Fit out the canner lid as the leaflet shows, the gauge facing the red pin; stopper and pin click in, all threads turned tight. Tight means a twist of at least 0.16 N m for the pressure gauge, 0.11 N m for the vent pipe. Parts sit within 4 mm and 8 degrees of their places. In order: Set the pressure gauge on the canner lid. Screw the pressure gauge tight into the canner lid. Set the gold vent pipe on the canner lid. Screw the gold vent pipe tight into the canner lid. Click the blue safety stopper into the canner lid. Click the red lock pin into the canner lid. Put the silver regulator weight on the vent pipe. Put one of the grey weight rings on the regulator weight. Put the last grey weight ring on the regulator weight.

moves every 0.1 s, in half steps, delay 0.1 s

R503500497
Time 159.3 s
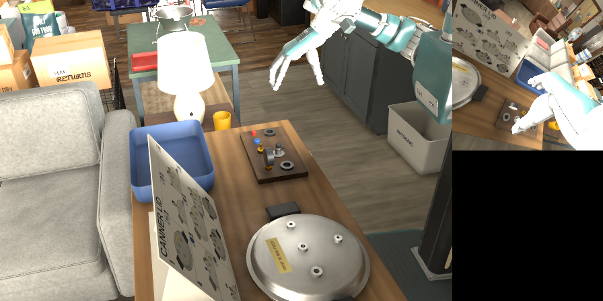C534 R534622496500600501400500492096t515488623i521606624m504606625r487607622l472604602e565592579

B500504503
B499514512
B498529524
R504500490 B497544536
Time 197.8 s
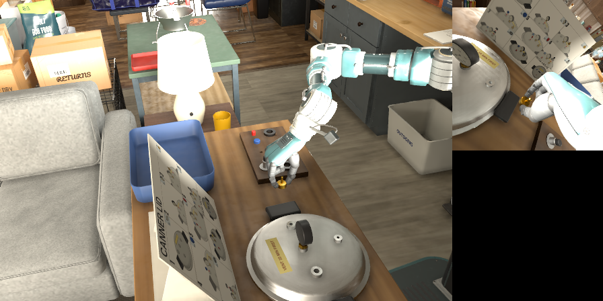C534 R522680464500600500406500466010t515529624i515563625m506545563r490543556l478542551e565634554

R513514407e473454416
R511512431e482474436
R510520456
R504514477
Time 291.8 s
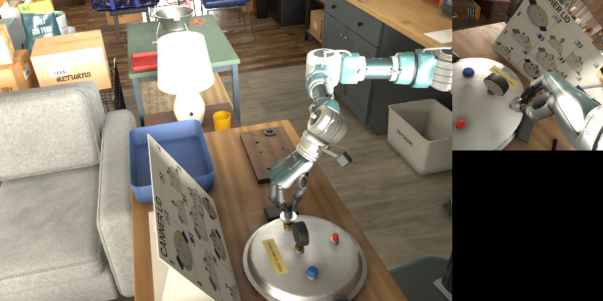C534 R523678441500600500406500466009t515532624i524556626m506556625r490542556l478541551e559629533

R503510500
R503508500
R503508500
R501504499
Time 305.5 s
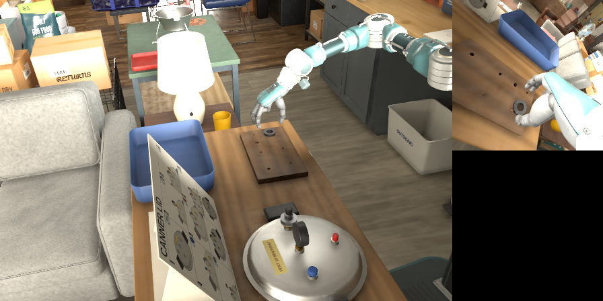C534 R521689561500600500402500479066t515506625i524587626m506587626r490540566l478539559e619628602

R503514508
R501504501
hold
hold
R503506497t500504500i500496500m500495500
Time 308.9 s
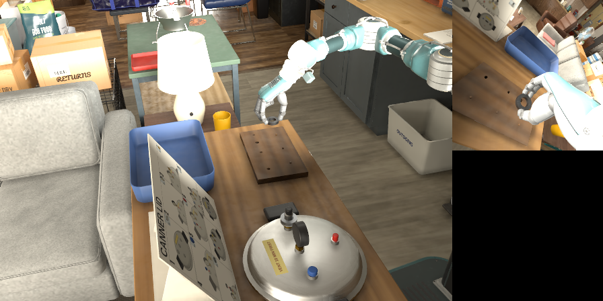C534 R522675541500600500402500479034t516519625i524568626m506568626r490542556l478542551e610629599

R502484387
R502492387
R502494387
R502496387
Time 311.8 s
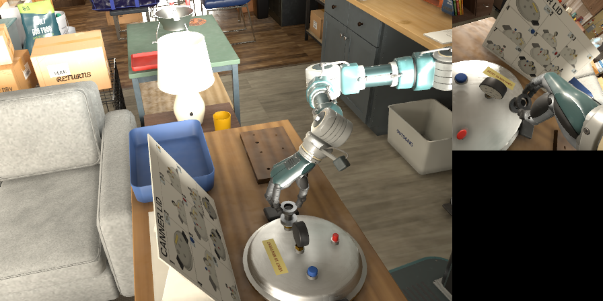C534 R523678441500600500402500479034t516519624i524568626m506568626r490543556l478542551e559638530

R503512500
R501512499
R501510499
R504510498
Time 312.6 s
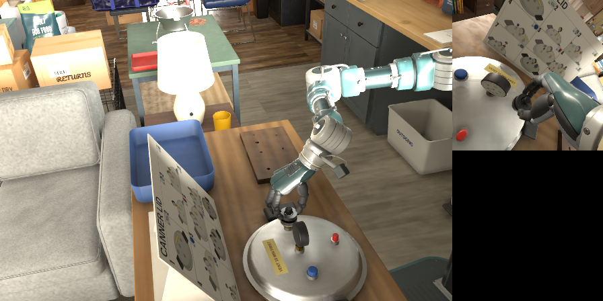C534 R523683442500600500402500479034t516519624i524568626m506568626r490543556l478542551e559641530

R501508499
R503506500
hold
hold
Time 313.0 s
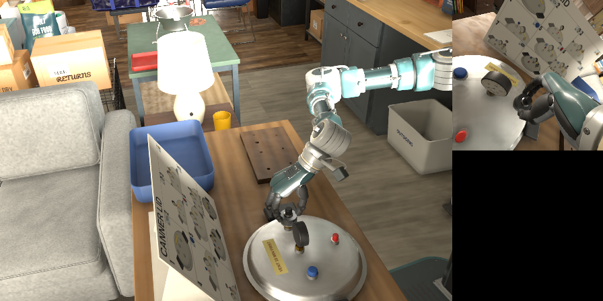C534 R523684441500600499402500479034t516519624i524568626m506568626r490543556l478542551e559642530

Rt500514498i500492498m499492497
hold
Rt500509499i499495499m500495499
Rt500503500i499500500m501499500
R501498499t501500500i499502500m501501500
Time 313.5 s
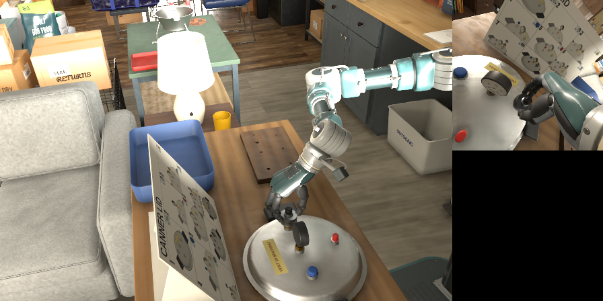C534 R523684442500600500402500479034t515519625i524568626m506567626r490543556l478542551e559642530

Rt501499500i500502500m500502500
Rt501499500i500503500m500502500
R504498498t500498500i500503500m500503500
R504494498t500494500i500509500m500509500r500499502l500499501
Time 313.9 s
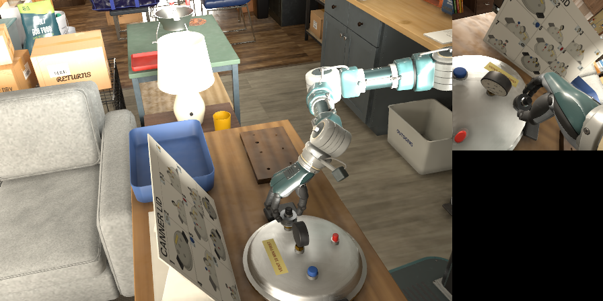C534 R523684442500600500402500479038t516517625i524570626m506570626r490543556l478542551e559642530

R503480500t500490500i500513500m500514500r500496503l500500503
R503460500t500486500i500516500m500517500r500499505l500499504
R506432500t499485499i500516499m500516499r500499504e496466496
R513416501t499490499r499501505l501497504e496456496
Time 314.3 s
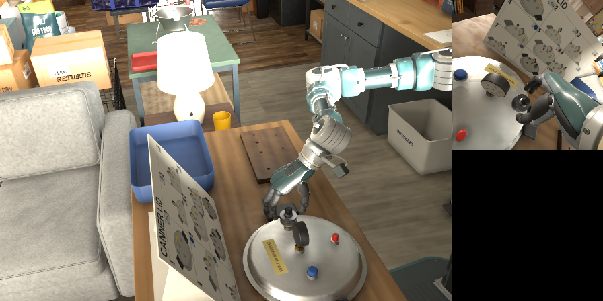C534 R523679442500600500402500479066t516505625i524586626m506586626r490541560l478541555e559638530

R527408503t500497500l501498503e496454496
R543416506m500502500r500500503l501499503e499460501
R551428509t500501500r500500502e499466504
R549438509l500500502
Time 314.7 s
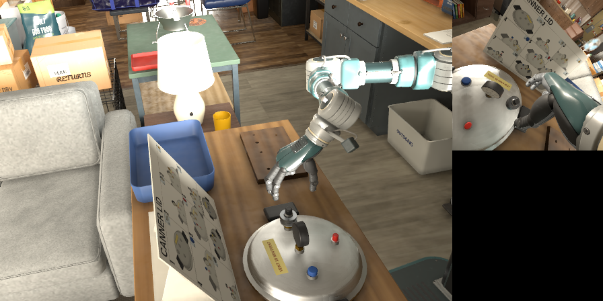C534 R527665442500600500402500479080t515499625i524594625m506594625r490541564l479539558e558632530

R539462508r500499501l500500501
R524470503r500499501
R513488501
hold
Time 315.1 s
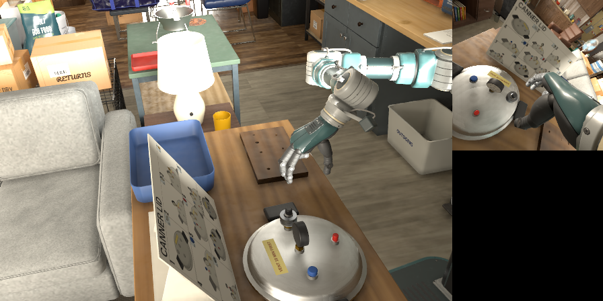C534 R535655444500600499402500479080t515499624i524594625m506594625r490540566l478539560e558627531

hold
hold
hold
hold
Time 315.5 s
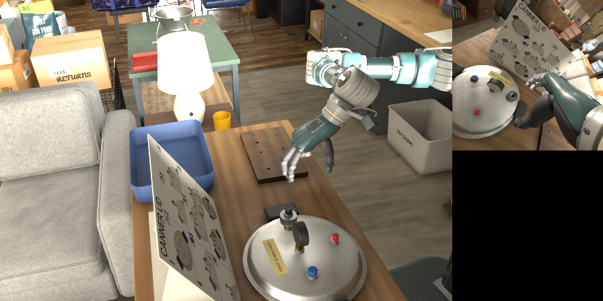C534 R535655444500600500402500479080t515499624i524594625m506594625r490540566l478539560e558627531

hold
hold
hold
hold
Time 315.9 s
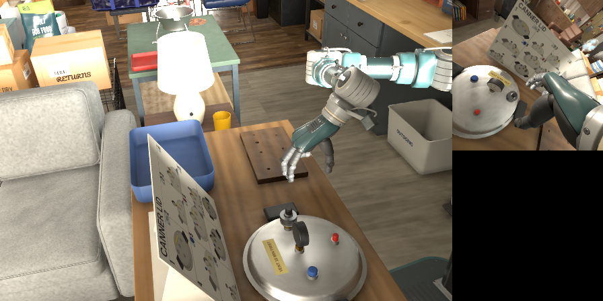C534 R535655444500600500402500479080t515499624i524594625m506594625r490540566l478539560e558627531

done
